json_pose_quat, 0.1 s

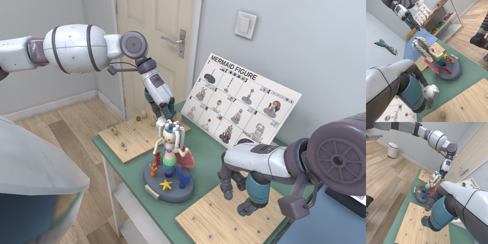R 520 -62 222, 0 -2 -100, 19 98 -2, 7, tips 21 38 153, 23 78 155, 8 54 93. L 644 324 141, 22 -1 -98, 0 100 -1, 21, tips 22 -28 153, 22 -85 155, 9 -54 80. Camera 239 -167 609, 57 56 -60, 74 -67 8
{"right": {"position": [0.520, -0.062, 0.222], "rotation": [0.001, -0.095, -0.995, 0.011], "gripper": 0.007, "thumb": [0.021, 0.038, 0.153], "index": [0.023, 0.078, 0.155], "middle": [0.008, 0.054, 0.093]}, "left": {"position": [0.644, 0.324, 0.141], "rotation": [0.111, -0.001, 0.994, -0.006], "gripper": 0.021, "thumb": [0.022, -0.028, 0.153], "index": [0.022, -0.085, 0.155], "middle": [0.009, -0.054, 0.080]}}

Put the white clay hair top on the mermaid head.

{"right": {"gripper": 0.008, "thumb": [0.022, 0.038, 0.153], "index": [0.023, 0.079, 0.155]}, "left": {"position": [0.623, 0.300, 0.188], "rotation": [0.111, -0.026, 0.993, -0.004], "gripper": 0.006, "thumb": [0.022, -0.038, 0.151], "index": [0.024, -0.075, 0.153], "middle": [0.009, -0.055, 0.078]}}
